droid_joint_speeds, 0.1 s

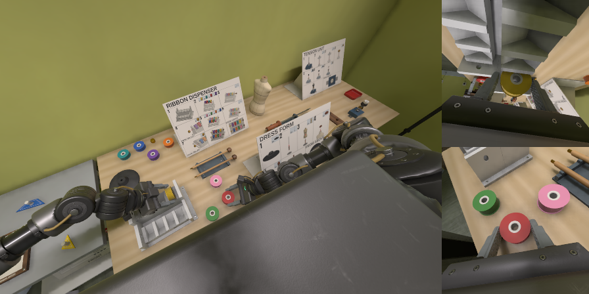R joints 36 56 -106 118 3 -18 -145, 287 -160 21, 24 68 -69, 94 -33 0, 57. L joints 46 40 -79 117 -44 -24 51, 390 75 96, 11 -62 -77, 99 6 9, 64. Torso joints 853. Base. Camera 114 -31 737, 51 -25 -83, -44 -90 0

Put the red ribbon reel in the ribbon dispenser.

[0.03, 0.02, 0.01, 0.06, -0.03, -0.03, 0.02, 0.58, 0.03, 0.00, 0.01, 0.04, -0.04, -0.01, 0.06, 0.42, 0.000, 0.000, 0.000, 0.00]
